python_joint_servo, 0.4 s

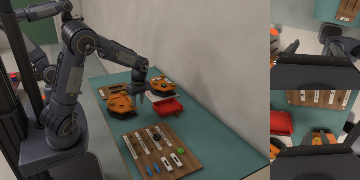R joints -35 26 -24 102 -11 58 97, 436 -140 99, 1 1 -100, -98 -19 -1, 37. L joints -3 -28 -12 104 -26 99 -7, 203 382 276, 0 0 -100, 10 -100 0, 110. Torso joints 430. Base. Camera 107 -821 663, 35 77 -54, 91 -40 2
right.servo_j([-0.605, 0.451, -0.419, 1.789, -0.185, 1.013, 1.699])
right.gripper.move(0.037)
left.servo_j([-0.055, -0.489, -0.211, 1.817, -0.455, 1.734, -0.127])
left.gripper.move(0.110)
torso.move(0.430)
base.move(0.000, 0.000, 0.000)

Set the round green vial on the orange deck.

right.servo_j([-0.329, 0.447, -0.397, 1.708, -0.208, 1.011, 1.167])
